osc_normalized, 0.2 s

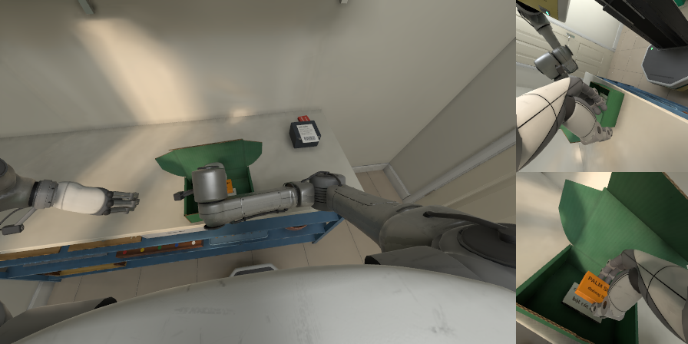R 459 98 908, 0 0 -100, 100 7 0, 45, tips 13 19 134, 25 80 135, 7 81 135, -12 81 131. L 405 357 977, 46 -18 -87, 36 93 0, 35, tips 14 -25 134, 25 -76 135, 6 -77 135, -11 -77 132. Base. Head -8 56. Camera 124 -7 1479, 55 -8 -83, -14 -99 0

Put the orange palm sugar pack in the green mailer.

[0.011, -0.007, -0.155, 0.000, 0.000, 0.000, 0.41, 0.000, 0.000, 0.000, 0.000, 0.000, 0.000, 0.000, 0.000, 0.000, 0.000, 0.000, 0.000, 0.000, 0.000, 0.000, 0.000, 0.000, 0.000, 0.33, 0.000, 0.000, 0.000, 0.000, 0.000, 0.000, 0.000, 0.000, 0.000, 0.000, 0.000, 0.000, 0.000, 0.000, 0.000, 0.000, 0.000]
